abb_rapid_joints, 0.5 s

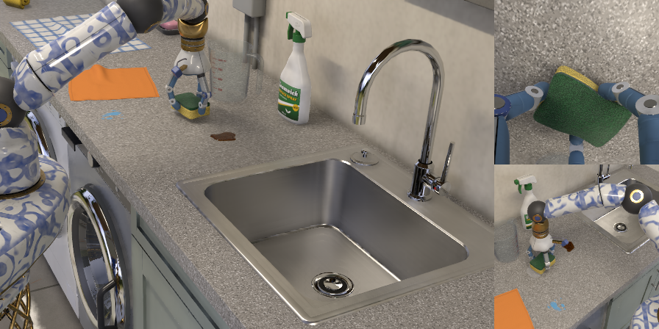R joints -126 -56 -123 76 -48 72 -50, 571 -221 944, 0 -1 -100, 57 82 0, 60, tips 0 -41 147, 32 18 147, -32 18 147. Torso joints 540. Camera -1148 -833 1697, 86 23 -45, 28 -96 5
MoveAbsJ [-125.5,-56.5,-122.6,76.1,-47.8,72.4,-50.4], vmax, fine, tool0;
g_MoveTo 60.3;
Set_thumb [0.0,-40.7,147.1];
Set_index [31.9,17.7,147.3];
Set_middle [-32.3,18.4,147.1];
Set_torso [540.3];

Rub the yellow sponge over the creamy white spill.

MoveAbsJ [-114.7,-54.1,-121.9,80.1,-46.9,71.4,-58.4], vmax, fine, tool0;
g_MoveTo 44.7;
Set_thumb [0.0,-37.5,146.0];
Set_index [26.9,15.1,146.3];
Set_middle [-27.5,15.3,146.1];
